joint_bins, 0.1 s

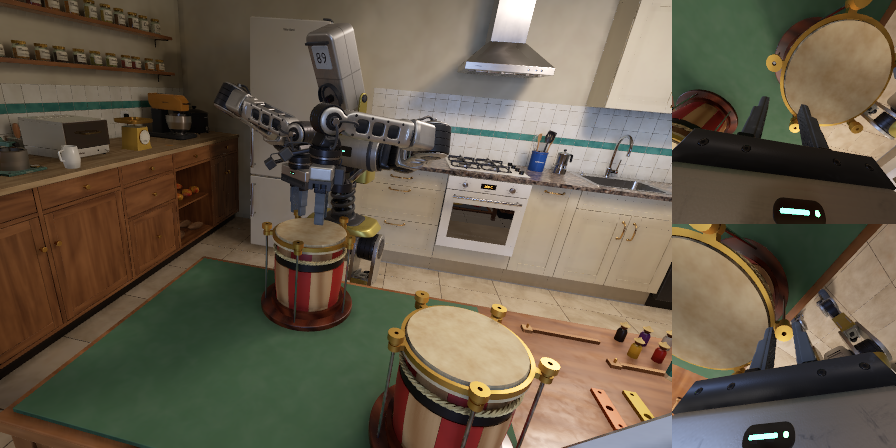R joints 118 11 -106 98 116 -77 105, 382 17 245, 0 0 -100, -42 -91 0, 24. L joints 110 26 -99 70 107 -96 -29, 531 155 301, 0 0 -100, -95 -30 0, 41. Torso joints 474. Base. Camera 1212 463 572, -87 -34 -36, -40 91 8

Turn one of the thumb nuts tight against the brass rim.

128 128 128 128 128 128 128 1 130 130 126 132 129 129 140 95 129 128 128 128
